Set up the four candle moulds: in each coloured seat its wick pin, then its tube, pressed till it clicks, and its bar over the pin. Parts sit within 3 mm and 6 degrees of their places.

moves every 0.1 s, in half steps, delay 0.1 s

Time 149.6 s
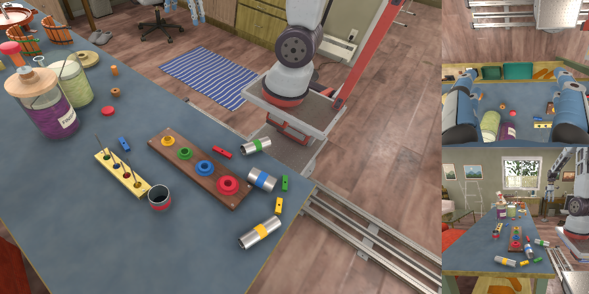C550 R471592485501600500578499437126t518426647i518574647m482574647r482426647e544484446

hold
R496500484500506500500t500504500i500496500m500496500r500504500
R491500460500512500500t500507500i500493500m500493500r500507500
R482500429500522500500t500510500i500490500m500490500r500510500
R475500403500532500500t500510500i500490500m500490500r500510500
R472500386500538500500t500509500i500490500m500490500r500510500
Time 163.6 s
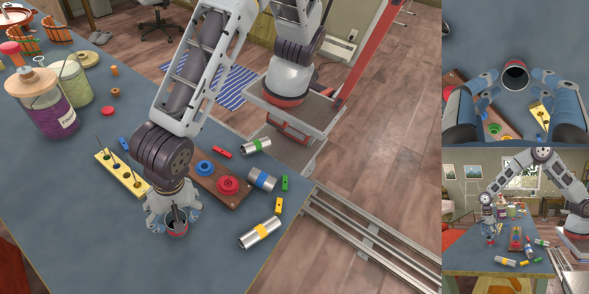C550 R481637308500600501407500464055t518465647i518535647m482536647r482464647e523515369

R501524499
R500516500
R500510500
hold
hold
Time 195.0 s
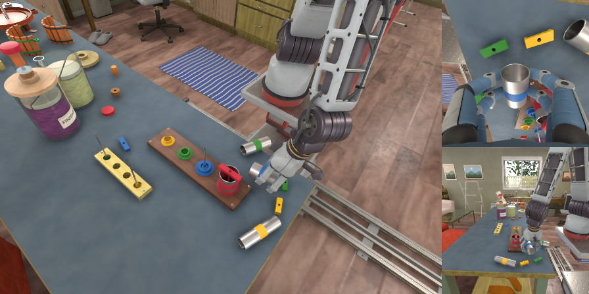C550 R543638342481597513447501415039t519473646i518528646m482527646r482473646e561495381

R477392509476500462500
R459396513471500455500
R446402515471498452500
R431418516471496449500
R421436518470496448500
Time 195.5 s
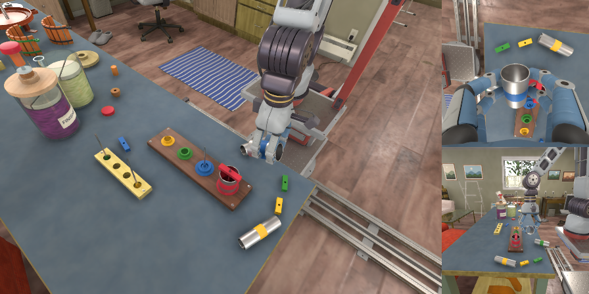C550 R537610345515599492447501415039t519473646i518528646m482527646r482473646e556483412

R414464519468496447500
R414488522468498447500
R414506522468498447500
R414514522468498447500
R415524521470496448500
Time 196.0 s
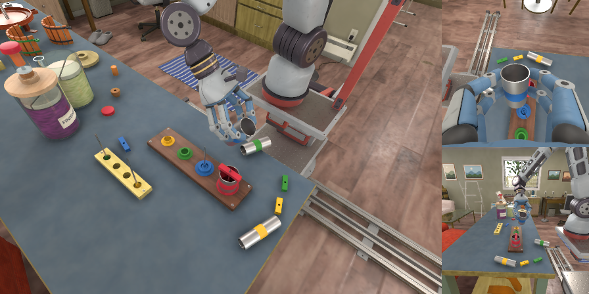C550 R516600349559574467450501414039t519473646i518528646m482527646r482473646e534488410

R418534521470496448500
R432538518474498455500
R449534515481500465500
R475520509490498482500
R490510502
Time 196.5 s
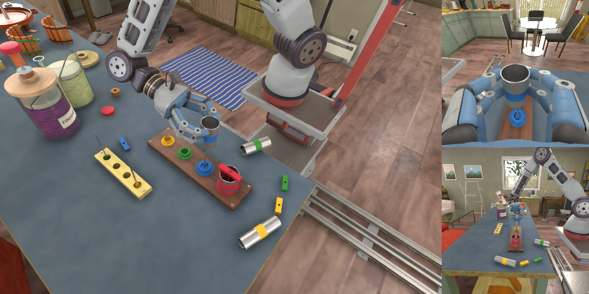C550 R497607354583531454452501413039t519473646i518528646m482527646r482473646e496513405

R500502500500500500500
hold
hold
R501512499
R501528499
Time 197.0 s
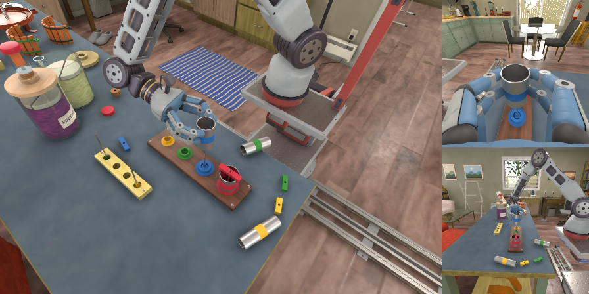C550 R496608354584530454452501412039t519473646i518528646m482527646r482473646e496513405

R500548500
R500564500
R499574499
R500574500
R500562500
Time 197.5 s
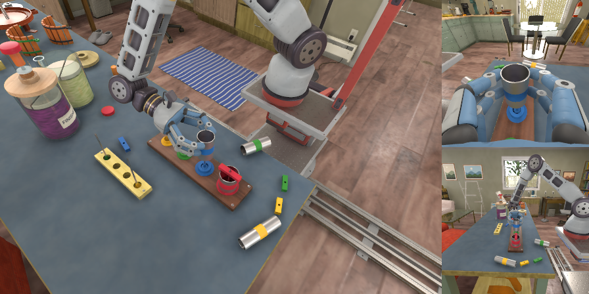C550 R496621354584530454452501412039t519473646i518528646m482527646r482473646e489522402

R500546500
R500526500
hold
hold
hold
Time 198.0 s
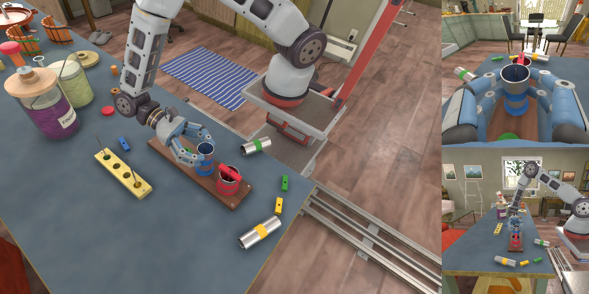C550 R496632354584530454452501412039t519473646i518528646m482527646r482473646e484529400

R500500500
R500504500
R500510500501502501500
R500512500
R500510500
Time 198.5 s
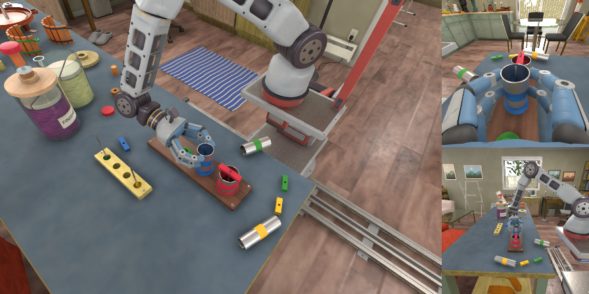C550 R496633354583531454451501413039t519473646i518528646m482527646r482473646e484530400

R500510500
R500510500
R500510500
R500510500
R500512500
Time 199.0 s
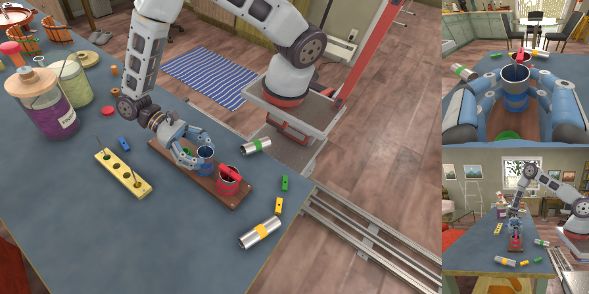C550 R496635354583531454451501413039t519473646i518528646m482527646r482473646e483531399

R501514499
R503516500
R503518500
R503518500
hold
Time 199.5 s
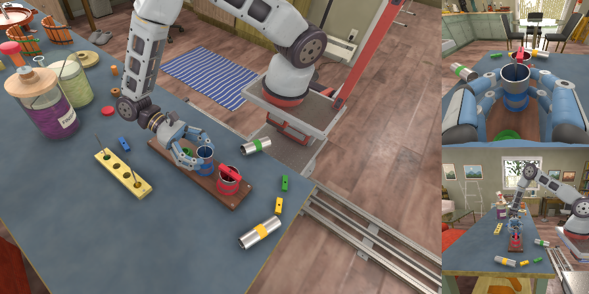C550 R496636354583530453451500413039t519473645i518528646m482527646r482473646e482533399

hold
R504508499t499516495i500476492m500476492r500523492
R504502499t500503499i500495499m500496499r500504499
R503500500t500499500i500500501m500501500r500500501
Ri500501500r500499500
hold
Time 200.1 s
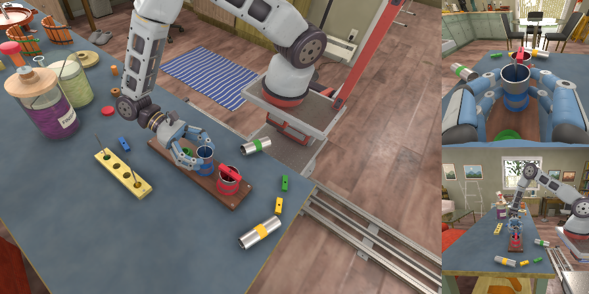C550 R496636354583531454451501413043t519471646i518530646m482530646r482471646e483532399

Rt500499500m500499500
Rt500496500i500503500m500503500r500496500
Rt500492500i500507500m500507500r500491500
Rt500493501m500508501
Rt500496501m500505501r500495501
Ri500501501
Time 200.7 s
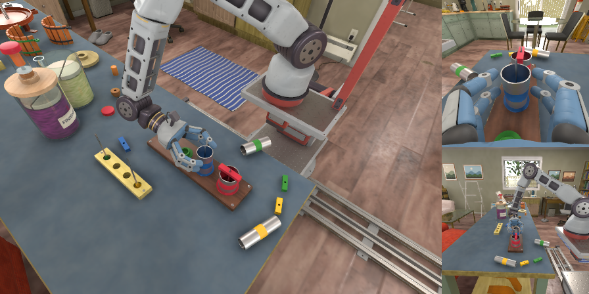C550 R497636354583531454451501413056t519464646i518536646m482537646r482464646e483532399

hold
Rt499500500m500499500
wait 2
R469500512506504508500
R437498525513508521500t500502500i500498500m500498500r500502500
R401494541520512534500t500505500i500495500m500495500r500505500
R382494547529516542500t500508500i500491500m500491500r500509500
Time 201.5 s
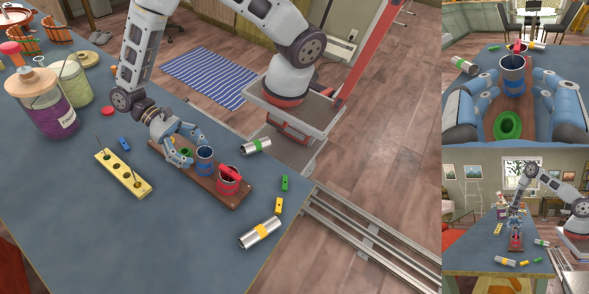C550 R484636358575546453447501415054t518465647i518535647m482535647r482464647e484527405

R380494545533518546500t500510500i500489500m500489500r500511500
R393496538534520548500t500511500i500489500m500488500r500512500
R406496531536520546500t500504499i500493498m500494498r500507498
R414496525539518543500t500513496i500481494m500481494r500519494
R418500521540518542500t500502500i500498500m500498500r500502500
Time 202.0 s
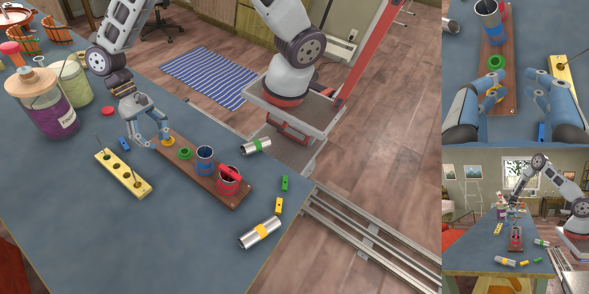C550 R456636369541584464433501426025t518478645i518519645m482520645r482480645e492515411

R418506521540518542500t500504499i500494499m500494499r500506499
R418518518543518542500t500497502i500507503m500506503r500494503
R421528518544518538500
R434532513536516529500
R453528510526512522500
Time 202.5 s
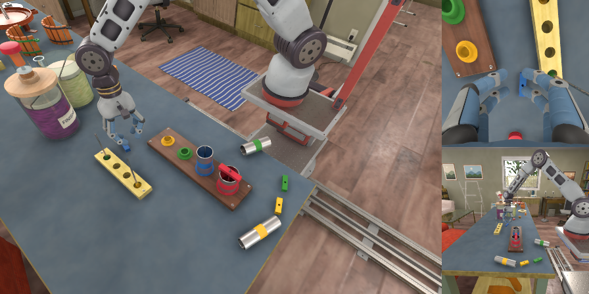C550 R434641375507600494421501438025t518480646i518520647m482520647r482480647e494515405

R476518505514506514500m500501500
hold
hold
hold
hold
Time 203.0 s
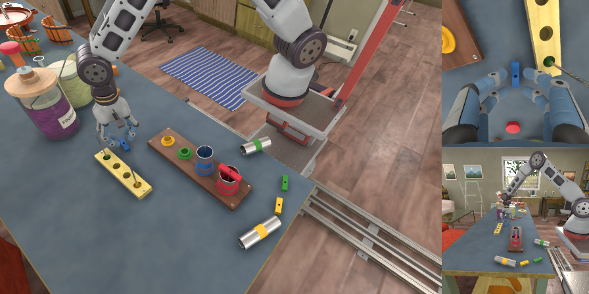C550 R430644376500600500420500440025t518479646i518521647m482521647r482480647e494516403

hold
R500506500
R500514500
R500520500
R500522500
R500522500
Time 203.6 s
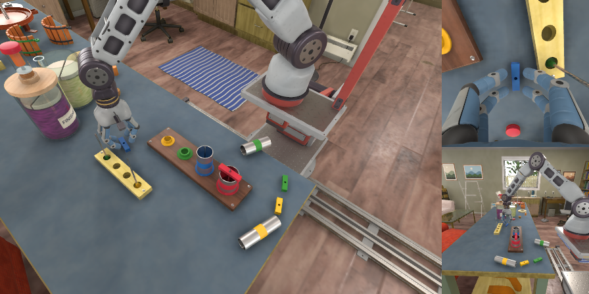C550 R430647376500600500420500440025t518479646i518521647m482521647r482480647e493518403

R500518500
R500512500
R500508500
hold
hold
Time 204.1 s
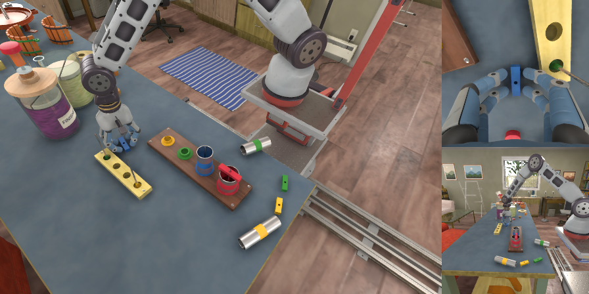C550 R430650376500600500420500440025t518479646i518521647m482521647r482480647e491520402

Rt500501500i500498500m500498500r500502500
Rt500505500i500495500m500495500r500505500
Ri500495500m500495500r500505500
Rt500505500i500494500m500495500r500506500
Rt500505500i500494500m500495500r500506500
Rt500504500i500494500m500495500r500506500
Rt500501500i500497499m500497499r500503499
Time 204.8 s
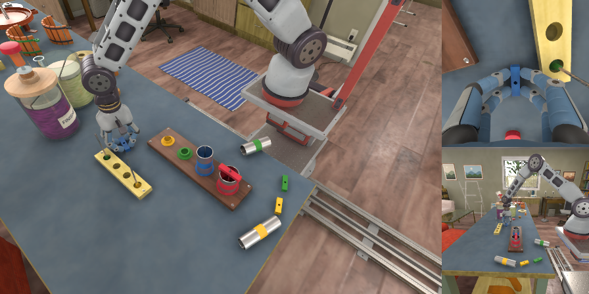C550 R430650376500600500420500440014t518485647i518515647m482515647r482486647e491520402

Rt500504497i500492496m500492496r500508496
Rt500508496i500487494m500487494r500513494
Rt500509496i500487494m500487494r500514494
hold
Ri500488495m500488495
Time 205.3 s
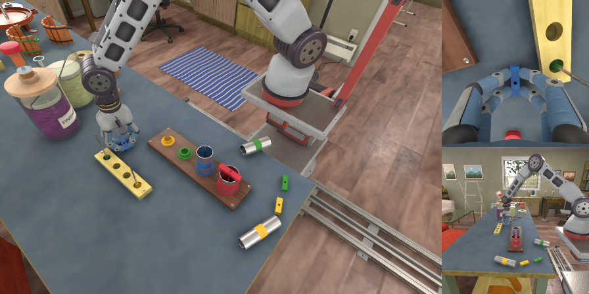C550 R430650376500600500420500440011t518486646i518513646m482514646r482487647e491520402

hold
hold
R518478493501498499500
R539452485501496499500
R565420477500494500500
R582402474500492500500
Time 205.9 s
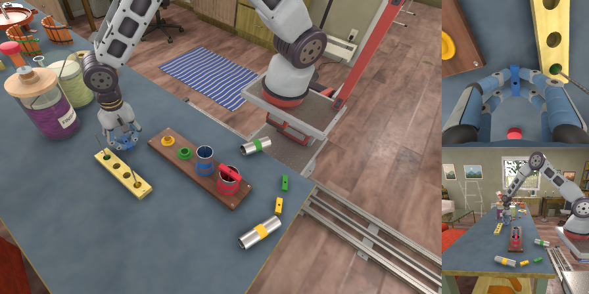C550 R436644374501600501421501439011t518486646i518513646m482514646r482487647e499512402

R590390471501490499500
R589396469501490499500
R589414469501492499500
R592436469500492497500
R592466469501492496500
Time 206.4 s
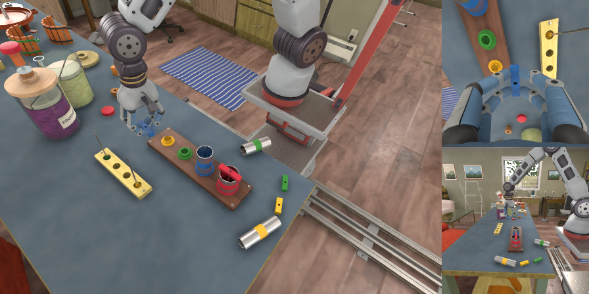C550 R457620367500600501426501433011t518486646i518513646m482514646r482487647e519497404

R589486469500492497500
R587500468501490499500
R589500469501490499500
R589506469500492497500
R586510472500492497500
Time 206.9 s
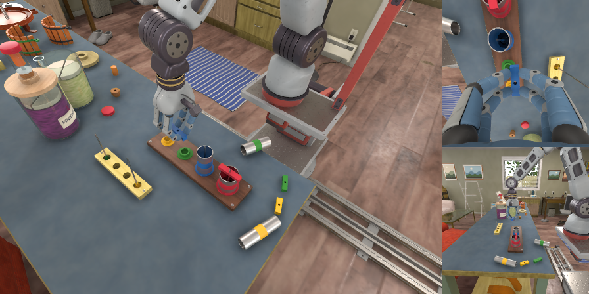C550 R481615358501600503431503427011t518486646i518513646m482514646r482487647e533490404

R572516475501492499500
R552514481
R525508491499498499500
R508502497
hold
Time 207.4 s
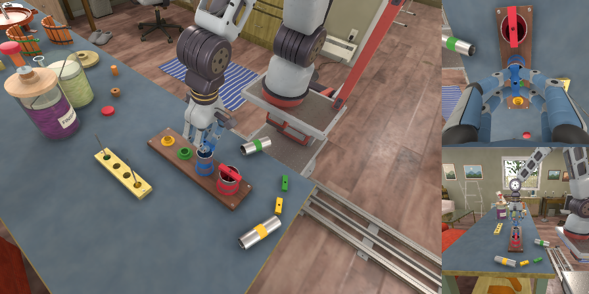C550 R497618353502600503435503424011t518486646i518513646m482514646r482487647e540489403

hold
hold
R499504501
R500508503499500501500
R501512501
R500510500
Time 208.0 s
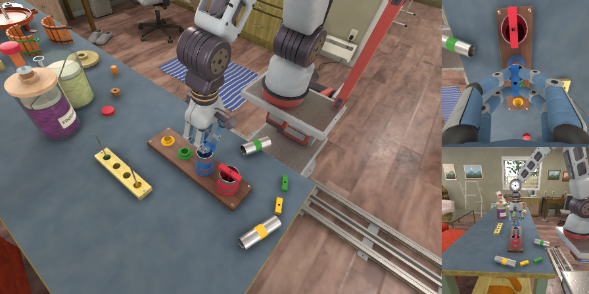C550 R497619353502600502435503424011t518486646i518513646m482514646r482487647e539489402

R499510499
R500510500
R500512500501500501500
R500512500
R500510500
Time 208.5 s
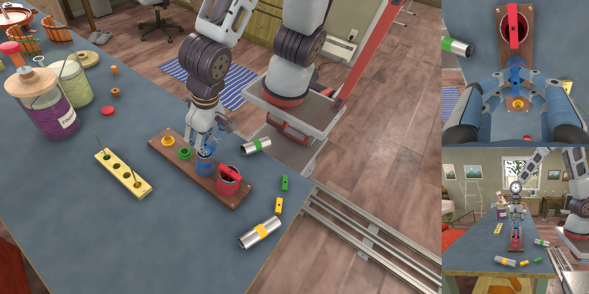C550 R497622353501600502435503424011t518486646i518513646m482514646r482487647e538490400

R500510500
R500510500
R500512500
R500510500
R500510500
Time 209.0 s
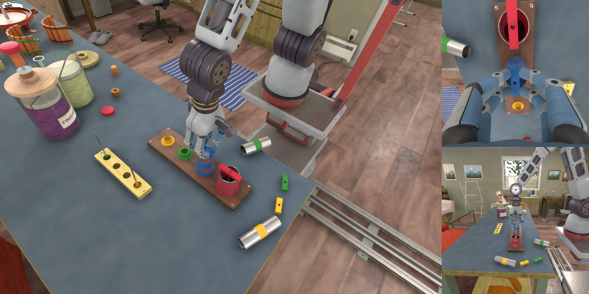C550 R497625353501600503435503424011t518486646i518513646m482514646r482487647e537491399

hold
hold
hold
Rt500507497i500492497m500491497r500511495
Rt500502499i500497499m500497499r500504499
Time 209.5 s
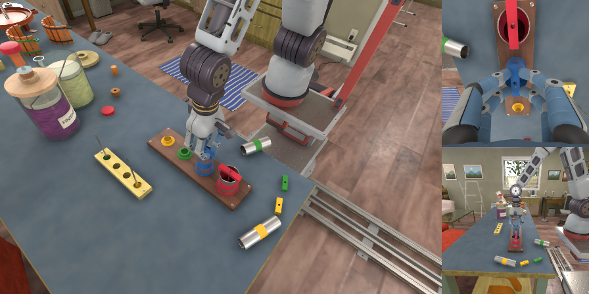C550 R497626353501600502435503424011t518486646i518513646m482514646r482487647e536491399

Rt500499500i500501500m500501500r500499500
hold
Rt500499500r500499500
Rt500499500i500501500m500501500r500499500
Rt500497500i500503500m500503500r500497500
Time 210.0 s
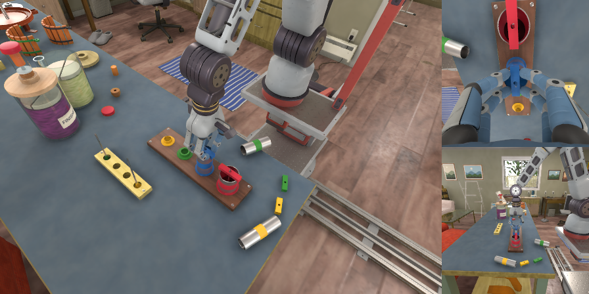C550 R497626353501600503435503424015t518484646i518515647m482516646r482485647e536491399

hold
Ri500503500r500497500
hold
Rm500501500
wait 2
R500486500
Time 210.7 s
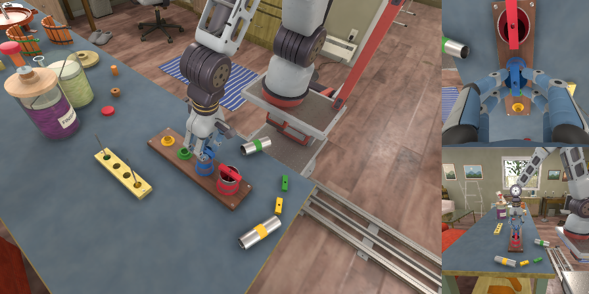C550 R497626353501600503435503424021t518482646i518519647m482519646r482481647e536491399

R500468500
R500448500
R496438501500502500500t500501500i500498500m500499500r500503499
R475446503500512500500i500499500r500502499
R446464506500528500500t500506498i500490497m500490497r500511496
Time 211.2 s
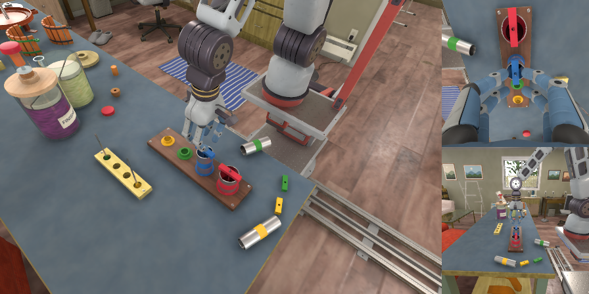C550 R495614354501600502433502426019t518482646i518518647m482518646r482483646e541488405

R412482512500544500500t500500501i500499500m500499500r500501500
R387492518500556500500t501500500i500498500m500499500r500501500
R373500518499562501500t500508497i500488495m500488495r500511496
R373502518499564501500t500501500i500501501m500500501r500499501
R376502518499564501500t500503499i500496499m500496499r500504499
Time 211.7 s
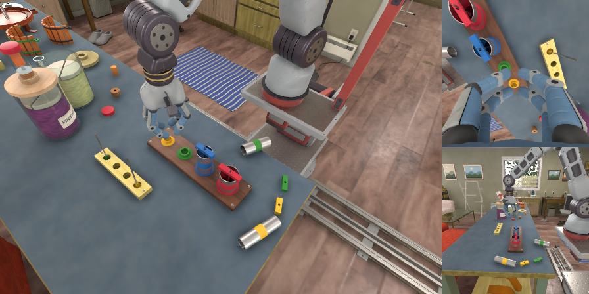C550 R467611358502600501405502467003t518489644i518508644m482509644r482492644e526493404

R376502518500564503500t500496502i500507503m500506503r500493503
R374502520500562503500
R376508518501562501500
R388518517500556503500m500502501
R404528512500548503500
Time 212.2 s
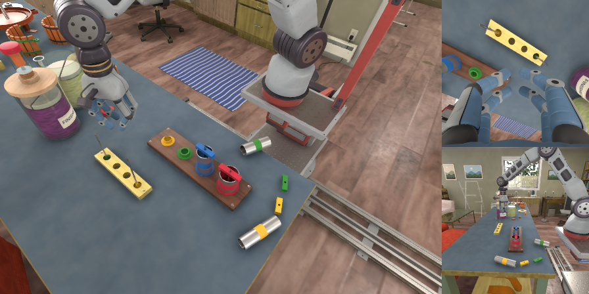C550 R437613362502600500402501519013t518485646i518514646m482514646r482486646e510503402

R431528511500534503500
R458526506501522501500
R483514503
hold
R500500500499500501500
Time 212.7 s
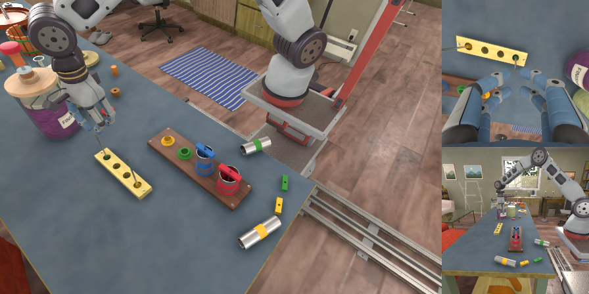C550 R424618364501600501409500541014t518485646i518515647m482515647r482485647e499512401

hold
hold
R500508500
R500518500
R500530500
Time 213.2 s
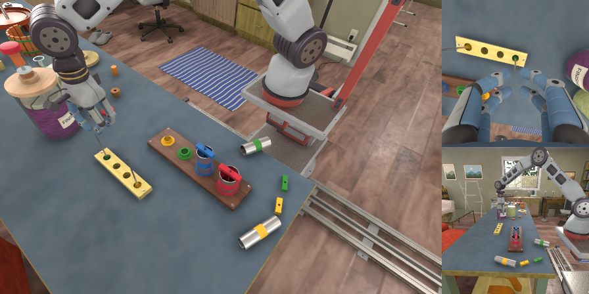C550 R424620364500600500409500541014t518485646i518515647m482515647r482485647e498513401

R500536500
R500540500
R500540500
R500536500
R500528500
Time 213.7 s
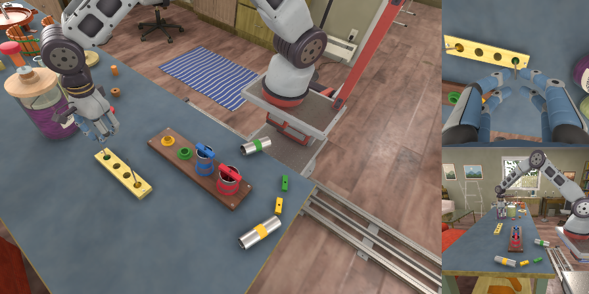C550 R424629364500600500409500541014t518485646i518515647m482515647r482485647e496516399

R500516500
R500510500
hold
R500502500
Rt500501500i500498500m500498500r500502500
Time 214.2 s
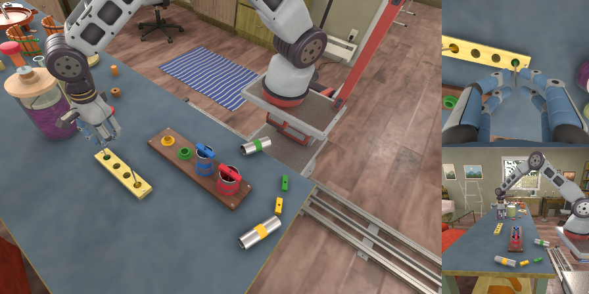C550 R424633364500600500409500541013t518485646i518515647m482515647r482485647e494518399

Rt500504500i500495500m500494500r500505500
hold
Rt500504500i500495500m500494500r500505500
Rt500504501i500495500m500494500r500505500
Rt500504501i500495500m500495500r500505500
Rt500505500i500495500r500505500
